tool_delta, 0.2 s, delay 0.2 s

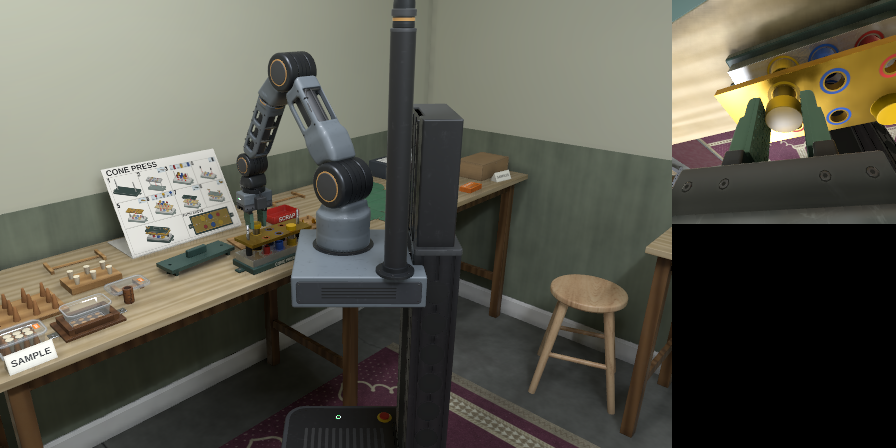R -250 605 1610, 0 100 0, 80 0 60, 31. Base. Camera 733, 0 35 94, 100 1 0

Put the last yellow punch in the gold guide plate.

R500500511500500500469 B500500500
